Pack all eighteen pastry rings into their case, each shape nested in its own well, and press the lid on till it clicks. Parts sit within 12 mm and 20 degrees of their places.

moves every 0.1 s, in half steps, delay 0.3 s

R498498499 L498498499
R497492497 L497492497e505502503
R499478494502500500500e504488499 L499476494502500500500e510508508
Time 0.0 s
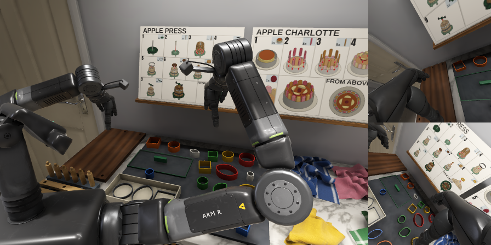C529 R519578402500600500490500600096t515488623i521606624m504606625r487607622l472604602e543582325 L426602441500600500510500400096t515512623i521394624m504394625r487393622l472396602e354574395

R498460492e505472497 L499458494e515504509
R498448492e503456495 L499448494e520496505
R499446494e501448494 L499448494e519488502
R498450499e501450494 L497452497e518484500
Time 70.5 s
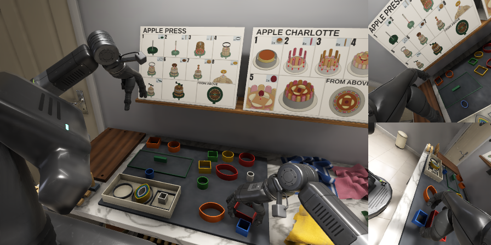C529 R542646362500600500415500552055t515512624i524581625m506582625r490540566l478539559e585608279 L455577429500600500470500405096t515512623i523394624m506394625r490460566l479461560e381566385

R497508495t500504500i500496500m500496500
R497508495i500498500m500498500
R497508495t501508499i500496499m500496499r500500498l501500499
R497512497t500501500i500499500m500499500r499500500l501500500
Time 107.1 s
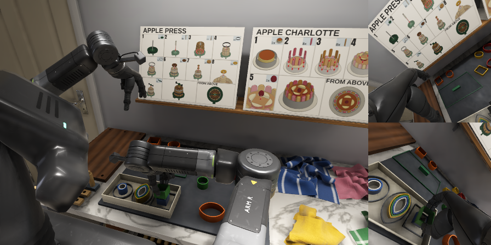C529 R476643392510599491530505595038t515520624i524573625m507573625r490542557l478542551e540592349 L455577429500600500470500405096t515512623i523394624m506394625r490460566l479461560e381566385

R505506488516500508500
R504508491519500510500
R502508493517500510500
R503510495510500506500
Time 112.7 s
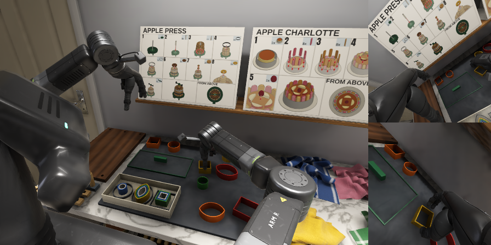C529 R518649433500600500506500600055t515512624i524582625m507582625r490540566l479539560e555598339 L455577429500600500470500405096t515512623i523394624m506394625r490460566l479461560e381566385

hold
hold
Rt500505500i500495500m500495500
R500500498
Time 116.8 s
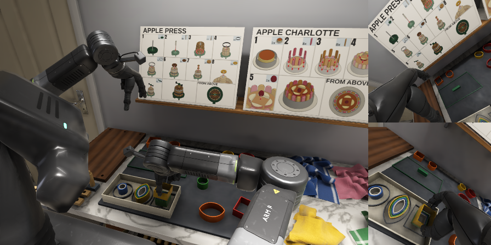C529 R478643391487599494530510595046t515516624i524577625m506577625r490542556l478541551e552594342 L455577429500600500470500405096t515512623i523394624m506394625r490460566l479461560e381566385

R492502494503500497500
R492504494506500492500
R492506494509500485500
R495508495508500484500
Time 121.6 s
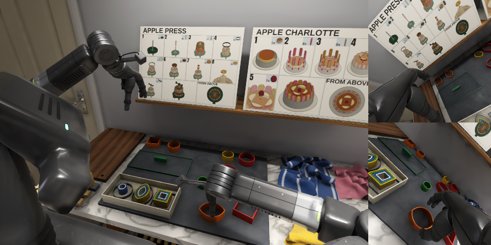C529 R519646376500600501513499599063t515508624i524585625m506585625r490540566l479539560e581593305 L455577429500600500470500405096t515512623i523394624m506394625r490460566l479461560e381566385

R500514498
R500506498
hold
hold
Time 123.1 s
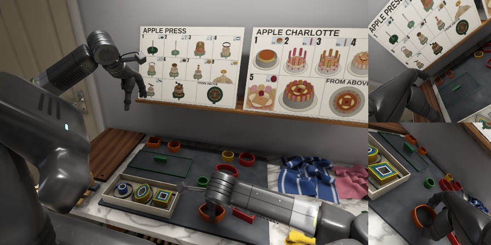C529 R519652376500600500513500599054t515511624i524580626m506581625r490540565l479539559e581596305 L455577429500600500470500405096t515512623i523394624m506394625r490460566l479461560e381566385

R483446504500488498500r500500497l500500498
R469460510498482500500t501519497m500491498r500500497l500500498
R456476515496474501500
R447486517496468501500r499501497l500501498
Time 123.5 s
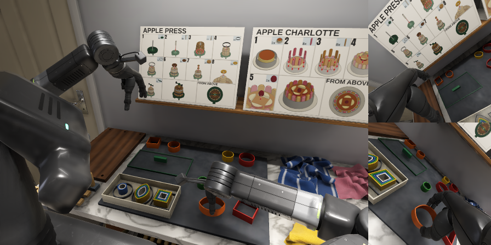C529 R518643376500600500511500599052t515512624i524580625m506580625r490540561l479540555e581591306 L455577429500600500470500405096t515512623i523394624m506394625r490460566l479461560e381566385

R443490518496464499500
R442492516496464499500
R442492516496464499500r500501499l500501499
R442494516498464499500e475492541
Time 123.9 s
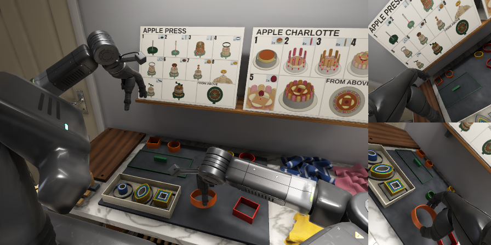C529 R509637379500600497490503599052t515512624i524580625m506580625r490541558l479540553e577588314 L455577429500600500470500405096t515512623i523394624m506394625r490460566l479461560e381566385

R443494518498464500500e469488543
R443496518498464499500r500502499l500501499e469496543
R442496516498464499500e465500544
R442498516496464499500
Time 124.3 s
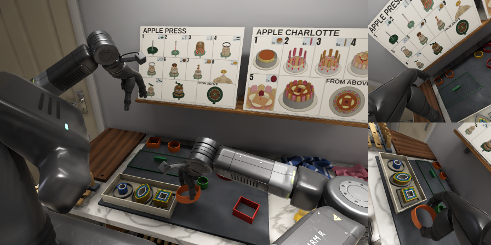C529 R498636383503600494467506594052t515512624i524580625m506580625r490542556l478541552e573587321 L455577429500600500470500405096t515512623i523394624m506394625r490460566l479461560e381566385

R445498518496466499500
R442500516498466499500
R442500516499464496500
R442502516497464497500
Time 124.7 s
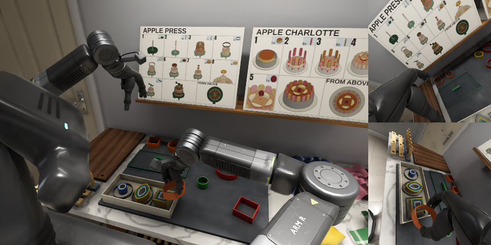C529 R484636387506600492441510580052t515512624i524580625m506580625r490543556l478542551e563587333 L455577429500600500470500405096t515512623i523394624m506394625r490460566l479461560e381566385

R444504516497464497500
R442504516500464498500
R444504516500466498500
R446504515499466496500
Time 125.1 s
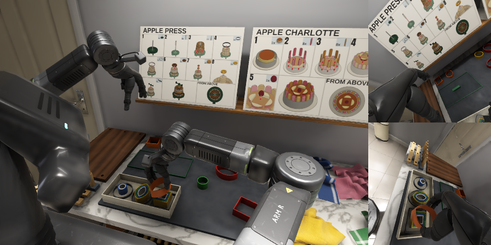C529 R472637391510599492422513561052t515512624i524580625m506580625r490543556l478542551e552588342 L455577429500600500470500405096t515512623i523394624m506394625r490460566l479461560e381566385

R452504514499470496500e444502530
R461506510500476498500
R477510506500484498500
R488510501500490500500
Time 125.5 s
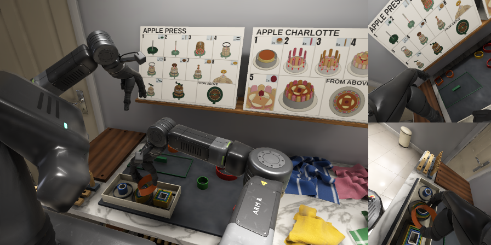C529 R461638395515599494409516539052t515512624i524580625m506580625r490543556l478542551e540590350 L455577429500600500470500405096t515512623i523394624m506394625r490460566l479461560e381566385

R496510499
R500508498
hold
R501500498
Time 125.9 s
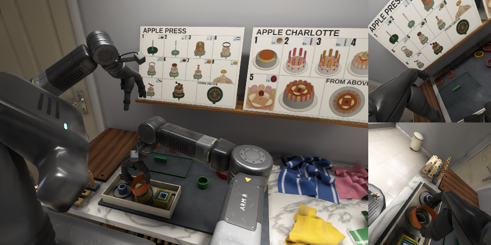C529 R456640397516599495406517529052t515512624i524580625m506580625r490543556l478542551e536592351 L454577430500600500470500405096t515512623i523394624m506394625r490460566l479461560e381566385

hold
hold
R501498498
hold
hold
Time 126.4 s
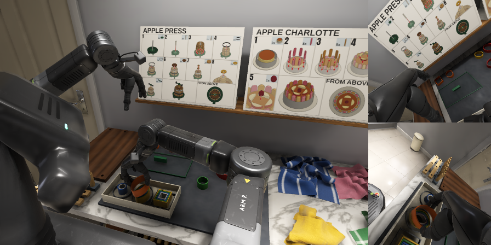C529 R456642397516599495406517529052t515512624i524580625m506580625r490543556l478542551e536592351 L455577430500600500470500405096t515512623i523394624m506394625r490460566l479461560e381566385

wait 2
R501502498498502500500
R500506500496504501500
R500510500
R501510498500502500500
R505506497
R509502496
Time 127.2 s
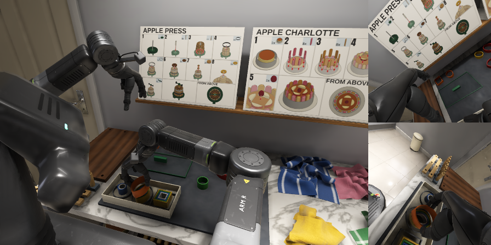C529 R455643397516599493406517531052t515512624i524580625m506580625r490543556l478542551e535593352 L454577430500600500470500405096t515512623i523394624m506394625r490460566l479461560e381566385

R511502495502500508500t502519498m500492499
R509504494506500515500
R509506494507500521500
R509508496507500521500
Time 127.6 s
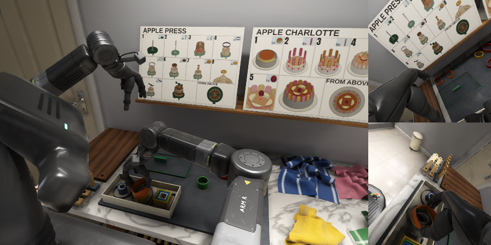C529 R457645397514599493406515531052t515512624i524580625m506580625r490543556l478542551e537595351 L454577429500600500470500405096t515512623i523394624m506394625r490460566l479461560e381566385

R507510496504500517500
R501510498
R500510498
R498510499
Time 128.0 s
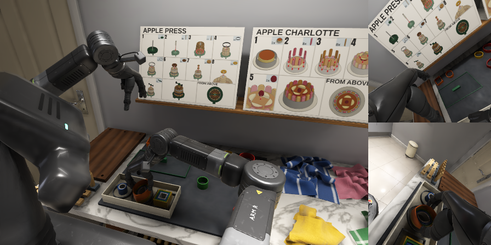C529 R458647396500600498405501532052t515513625i524580626m506580625r490543556l478542551e544601347 L455577429500600500470500405096t515512623i523394624m506394625r490460566l479461560e381566385

R500510498
R499510496
R501510496
R499508496e500498500
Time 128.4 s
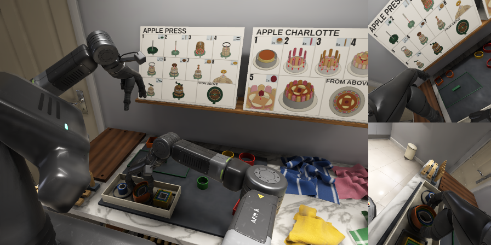C529 R457649397499600498405500531052t515513625i524580626m506580625r490543556l478542551e544603347 L454577429500600500470500405096t515512623i523394624m506394625r490460566l479461560e381566385

R500504498
hold
hold
R501500498t501513499i499493500m500494499
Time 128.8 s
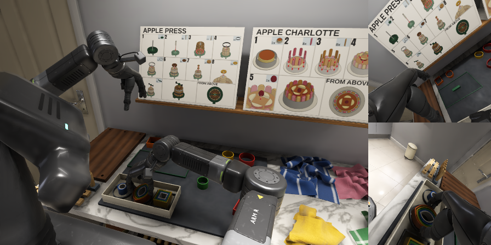C529 R457651396499600498405500532052t515513625i524580626m506580625r490543556l478542551e544603347 L455577429500600500470500405096t515512623i523394624m506394625r490460566l479461560e381566385

Rt500504500i500498500m500498500
R501502498t500499500i500501500m500501500
Rt500499500i500501500m500501500
Rt500498500i500502500m500502500
R501498498t500498500i500502500m500502500
R501486498t500496500i500504500m500504500
R501472498t500497500r500499502l500499501
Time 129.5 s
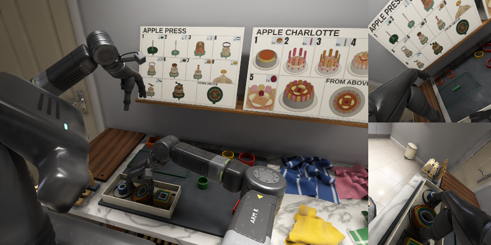C529 R457652396499600498405500531056t515510625i524582626m506582626r490543556l478542551e544603347 L455577429500600500470500405096t515512623i523394624m506394625r490460566l479461560e381566385

R504460499t500499500r500498504l500498504
R510454500502502500500r500497505l501497504
R528458505502508500500r500499506l501499505
R550466510500512500500
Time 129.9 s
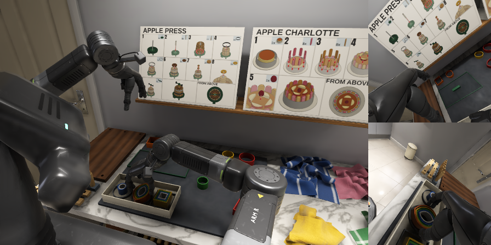C529 R457649396499600498405500532063t515507625i524585626m506585626r490543556l478542551e544602347 L455577430500600500470500405096t515512623i523394624m506394625r490460566l479461560e381566385

R571476513500518500500r500501503l500500503
R589486517500522500500r500500502e551488465
R595492520502524500500l500500502
R595494520502524500500r500499501
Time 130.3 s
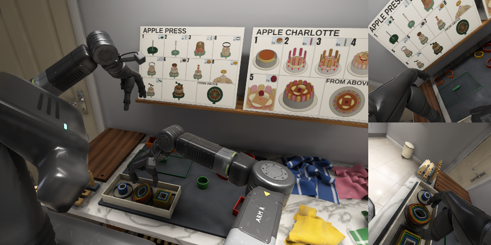C529 R465640398499600498407500538063t515508625i524586626m506586626r490541563l478540557e551598343 L454577429500600500470500405096t515512623i523394624m506394625r490460566l479461560e381566385

R593496518500524500500r500499501l501500501
R594500520500524498500
R594502520501524498500r500500501
R591506519501524498500e531496468
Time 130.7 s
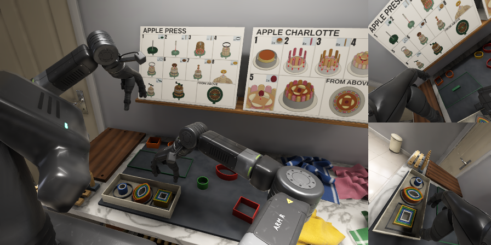C529 R482639402499600500414499552063t515508625i524586626m506586626r490541565l478539559e559596337 L455577429500600500470500405096t515512623i523394624m506394625r490460566l479461560e381566385

R582508517502522500500e524496473
R567510514500518500500
R546516509500512500500
R528520505500508498500
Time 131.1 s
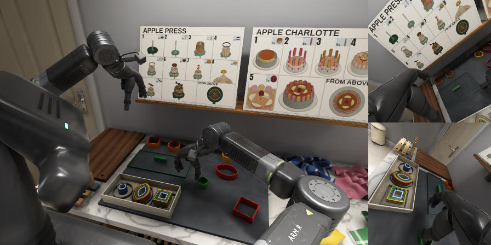C529 R505640407500600500426500568063t515508625i524586626m506586626r490540566l479539559e568596328 L455577429500600500470500405096t515512623i523394624m506394625r490460566l479461560e381566385

R511518501
R504510499
R500506498
hold
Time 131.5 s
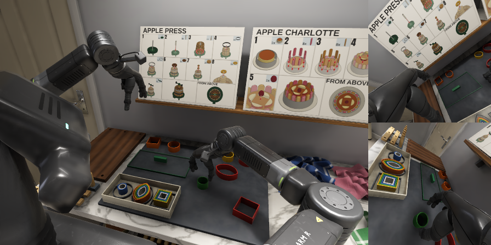C529 R513644409500600500432500573063t515508625i524586626m506586626r490540566l479539559e569598326 L455577429500600500470500405096t515512623i523394624m506394625r490460566l479461560e381566385

hold
hold
R500502498t500504500i500496500m500495500
R500506498
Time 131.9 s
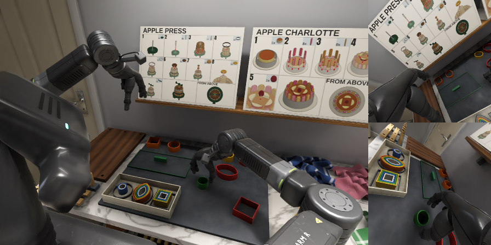C529 R514646409500600500432500574063t515508625i524586626m506586626r490540566l479539559e569599325 L455577429500600500470500405096t515512623i523394624m506394625r490460566l479461560e381566385

R500508498t500504500i500496500m500495500
R500508498t500504500i500495500m500496500
R498508499t500504500
R498508499t500500499i500499500
R500512498t500505499i500497499m500497499r500500499l500500499
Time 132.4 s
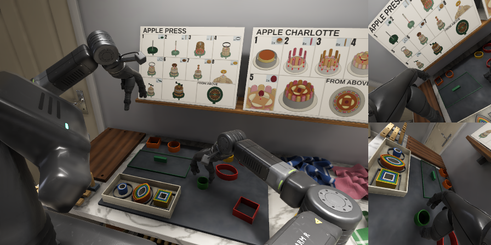C529 R514647410500600500432500574055t515511625i524581626m506580626r490540566l479539559e569600325 L455577429500600500470500405096t515512623i523394624m506394625r490460566l479461560e381566385

R500516498t500501500i500499500m500500499r499500500l500499500
R500514498m500501500
Ri500501500r500500501l500500501
R500500498
